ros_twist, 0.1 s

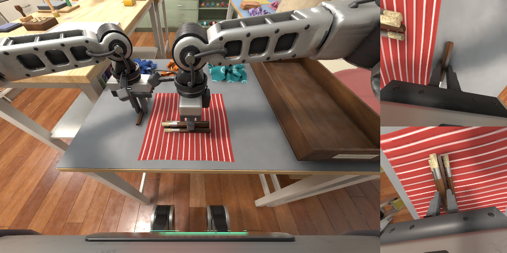R 366 -1 33, 0 0 -100, 100 -1 0, 16. L 441 165 13, 0 0 -100, 4 100 0, 15. Base. Head 0 53. Camera 114 0 347, 61 0 -80, 0 -100 0

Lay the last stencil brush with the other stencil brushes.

right_twist: {linear: {x: 0.000, y: 0.000, z: 0.000}, angular: {x: 0.00, y: 0.00, z: 0.00}}
right_gripper: {position: 0.028}
left_twist: {linear: {x: 0.000, y: 0.000, z: 0.000}, angular: {x: 0.00, y: 0.00, z: 0.00}}
left_gripper: {position: 0.013}
cmd_vel: {linear: {x: 0.000, y: 0.000}, angular: {z: 0.00}}
head: {pan: 0.00, tilt: 0.00}
